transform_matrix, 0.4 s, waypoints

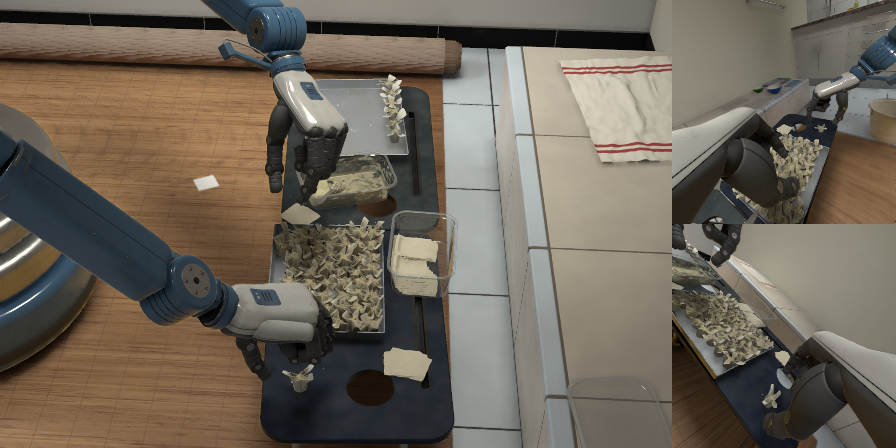R 848 105 295, 10 18 -98, 49 85 20, 53, tips 21 15 177, 21 118 178, 9 62 106, -14 57 94, -30 55 85. L 647 328 387, 11 -45 -89, -99 5 -15, 23, tips 22 -35 177, 22 -97 178, 9 -62 105, -14 -57 94, -30 -56 85. Camera 1617 -743 1525, -48 59 -64, 77 63 1
right matrix: -0.866 0.491 0.099 0.848 0.501 0.847 0.176 0.105 0.003 0.202 -0.979 0.295; gripper: 0.053; thumb: 0.021 0.015 0.177; index: 0.021 0.118 0.178; middle: 0.009 0.062 0.106; ring: -0.014 0.057 0.094; little: -0.030 0.055 0.085
left matrix: -0.113 -0.988 0.106 0.647 -0.890 0.054 -0.452 0.328 0.441 -0.146 -0.886 0.387; gripper: 0.023; thumb: 0.022 -0.035 0.177; index: 0.022 -0.097 0.178; middle: 0.009 -0.062 0.105; ring: -0.014 -0.057 0.094; little: -0.030 -0.056 0.085

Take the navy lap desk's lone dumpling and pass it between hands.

right matrix: -0.865 0.492 0.103 0.848 0.502 0.846 0.178 0.105 0.001 0.205 -0.979 0.294; gripper: 0.054; index: 0.021 0.117 0.178; ring: -0.014 0.058 0.093
left matrix: 0.117 -0.986 0.116 0.531 -0.762 -0.164 -0.626 0.451 0.637 -0.015 -0.771 0.401; gripper: 0.024; thumb: 0.021 -0.035 0.177
